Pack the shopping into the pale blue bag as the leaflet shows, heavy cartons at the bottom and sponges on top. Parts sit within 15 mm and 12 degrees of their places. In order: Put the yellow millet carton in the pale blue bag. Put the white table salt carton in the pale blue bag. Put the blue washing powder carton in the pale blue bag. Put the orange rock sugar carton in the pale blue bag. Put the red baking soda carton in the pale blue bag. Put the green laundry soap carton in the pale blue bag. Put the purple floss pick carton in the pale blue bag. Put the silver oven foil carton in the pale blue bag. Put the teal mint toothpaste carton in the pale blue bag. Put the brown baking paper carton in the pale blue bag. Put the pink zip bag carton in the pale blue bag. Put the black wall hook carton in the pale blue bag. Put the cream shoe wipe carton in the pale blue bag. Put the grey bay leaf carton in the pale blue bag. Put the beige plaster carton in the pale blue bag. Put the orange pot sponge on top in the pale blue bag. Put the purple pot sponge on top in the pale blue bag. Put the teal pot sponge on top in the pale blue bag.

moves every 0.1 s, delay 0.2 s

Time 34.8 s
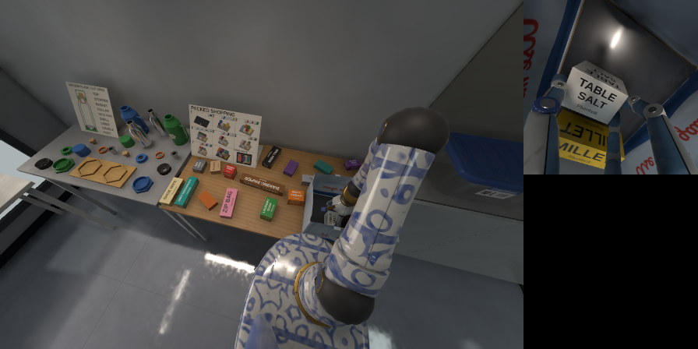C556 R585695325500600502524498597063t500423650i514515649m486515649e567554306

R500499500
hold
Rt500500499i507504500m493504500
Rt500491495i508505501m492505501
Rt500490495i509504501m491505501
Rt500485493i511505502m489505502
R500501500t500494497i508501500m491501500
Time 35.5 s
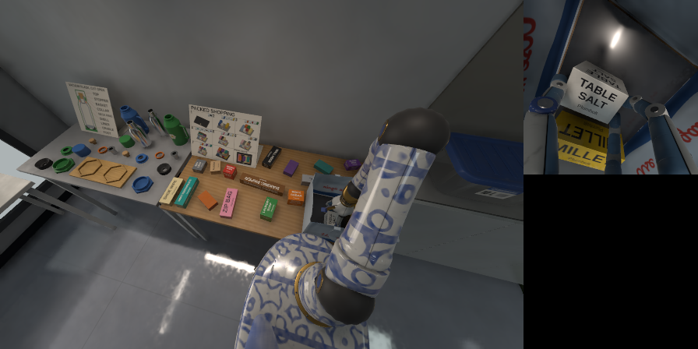C556 R585695325500600502524498597073t500419647i519519650m481519649e567555306

Rt500500501i507499499m493499499
Rt500505502i507499498m493499498
Rt500504502i507500498m493500498
Ri506501499m493501499
Ri507503499m492503499
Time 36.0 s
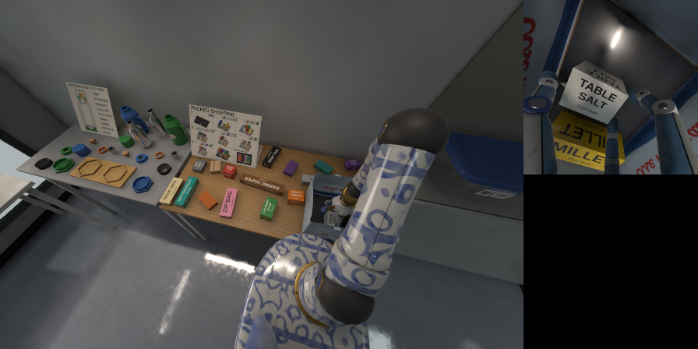C556 R585695325500600502524498597091t500414645i531520649m468520649e568555306

Ri507504499m492504499
Ri507504499m492504499
Ri508504499m493504499
Rt500502501
R500495500
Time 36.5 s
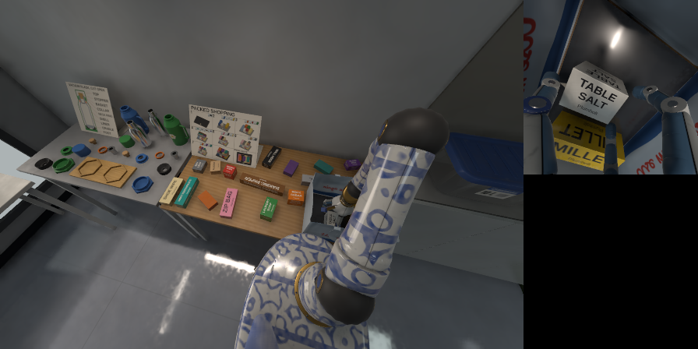C556 R585695325500600502524498597105t500414645i541524648m458524647e568555306

R500488500
R500476500t500501500
R500465500t500501500
R500455500t500501500
R500449500t500501500
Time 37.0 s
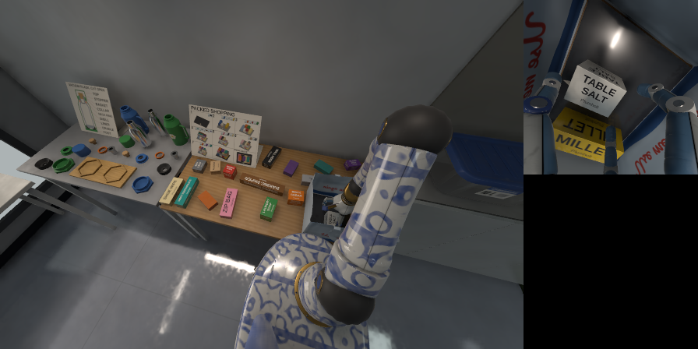C556 R585685325500600503524497597108t500417646i544526647m455526647e562548300

R501449501499499500500
R504452503499498500500
R510462508499493500500
R518475515499486500500
R528486524499479499500
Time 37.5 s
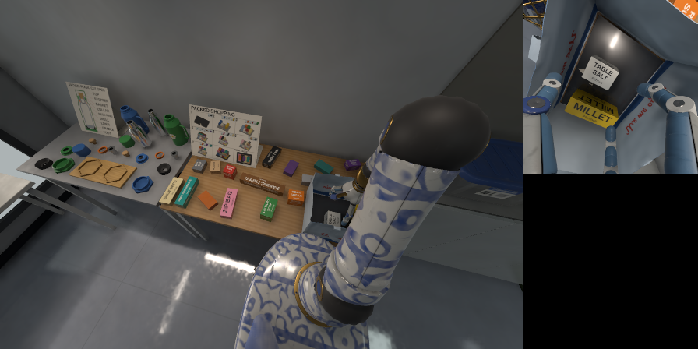C556 R587660327500600503519497598108t500418646i545526647m455526647e552537284

R536493531499473499500
R540496535499469499500e520518527
R541498536499468500500e523521527
R541499535500469500500
R541499535500469499500
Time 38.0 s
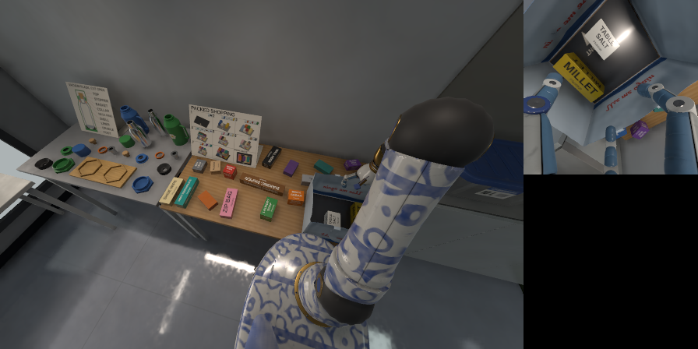C556 R603656341500600501476499597108t500418646i545526647m455526647e561544295

R541501536500468499500
R541505536501468499500
R540510535501469500500
R540516535500469500500
R536522532500473500500
